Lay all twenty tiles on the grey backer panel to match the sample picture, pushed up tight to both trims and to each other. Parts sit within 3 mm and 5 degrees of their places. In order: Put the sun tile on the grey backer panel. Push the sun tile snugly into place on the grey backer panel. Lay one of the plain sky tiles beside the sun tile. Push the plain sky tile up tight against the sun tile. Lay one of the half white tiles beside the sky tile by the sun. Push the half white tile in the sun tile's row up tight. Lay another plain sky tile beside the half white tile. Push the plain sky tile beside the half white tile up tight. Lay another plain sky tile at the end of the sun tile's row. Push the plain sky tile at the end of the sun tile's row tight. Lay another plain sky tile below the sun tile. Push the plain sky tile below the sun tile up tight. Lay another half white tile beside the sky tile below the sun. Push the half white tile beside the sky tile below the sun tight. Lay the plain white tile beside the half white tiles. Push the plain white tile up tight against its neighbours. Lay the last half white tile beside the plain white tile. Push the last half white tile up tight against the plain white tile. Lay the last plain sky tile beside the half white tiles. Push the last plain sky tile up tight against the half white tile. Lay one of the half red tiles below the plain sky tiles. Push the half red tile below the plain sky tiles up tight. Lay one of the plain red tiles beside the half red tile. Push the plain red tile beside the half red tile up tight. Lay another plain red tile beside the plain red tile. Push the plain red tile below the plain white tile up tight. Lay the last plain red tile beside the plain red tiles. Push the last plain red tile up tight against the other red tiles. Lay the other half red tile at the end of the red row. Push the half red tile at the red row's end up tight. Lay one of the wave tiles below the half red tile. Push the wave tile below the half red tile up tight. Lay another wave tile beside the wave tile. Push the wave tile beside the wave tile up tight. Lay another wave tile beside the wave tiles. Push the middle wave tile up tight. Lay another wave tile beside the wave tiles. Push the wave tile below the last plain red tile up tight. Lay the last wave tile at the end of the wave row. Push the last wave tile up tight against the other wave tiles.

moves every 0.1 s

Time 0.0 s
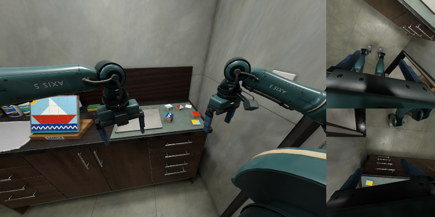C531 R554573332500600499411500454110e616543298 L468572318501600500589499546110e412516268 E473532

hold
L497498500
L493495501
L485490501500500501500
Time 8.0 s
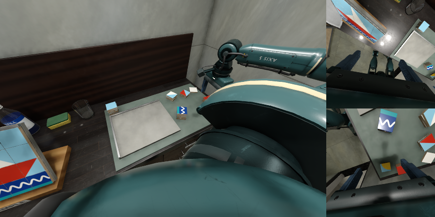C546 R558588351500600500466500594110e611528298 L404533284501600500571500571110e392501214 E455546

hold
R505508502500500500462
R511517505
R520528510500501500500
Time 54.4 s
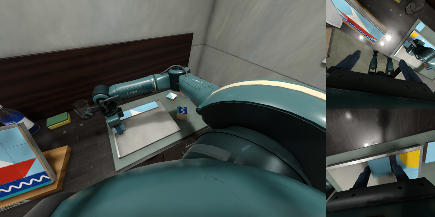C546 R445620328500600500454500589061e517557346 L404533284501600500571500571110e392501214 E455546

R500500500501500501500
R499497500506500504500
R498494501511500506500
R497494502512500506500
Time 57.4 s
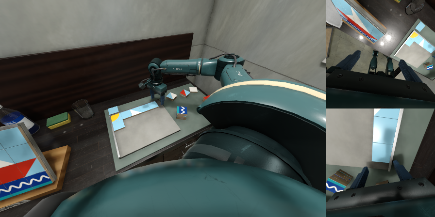C546 R494613375500600500426500568072e563546347 L404533284501600500571500571110e392501214 E455546

R543500537500492499500e519495493
R539501533500492500500e514496495
R533500528500493500500
R523499520500495500500
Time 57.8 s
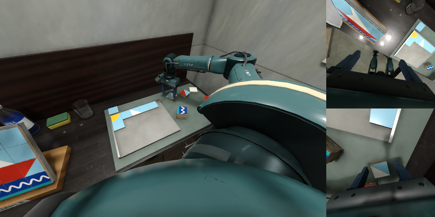C546 R511613390500600500419500559072e569545344 L404533284501600500571500571110e392501214 E455546

R514500512
R506500505501499499500
hold
hold
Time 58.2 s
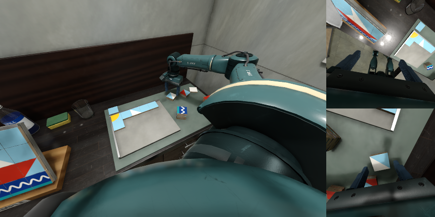C546 R515613393500600500418500557072e570545344 L404533284501600500571500571110e392501214 E455546

hold
hold
R499505500
R499510500
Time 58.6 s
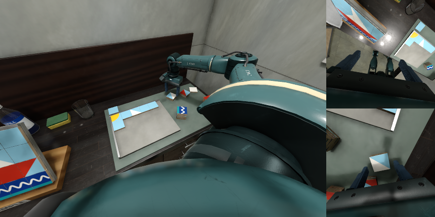C546 R515614393500600500418500557072e570545344 L404533284501600500571500571110e392501214 E455546

R500512500
R500511500
R500509500
R500508500500500500473
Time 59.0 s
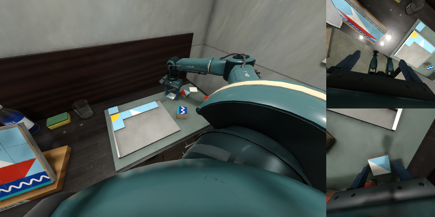C546 R515619393500600500418500557072e569546344 L404533284501600500571500571110e392501214 E455546

R500505499
R500503499
R500501500
hold
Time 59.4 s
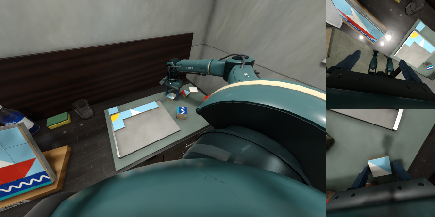C546 R515620393500600500418500557064e569547344 L404533284501600500571500571110e392501214 E455546

hold
hold
hold
hold
R500496500500500500490
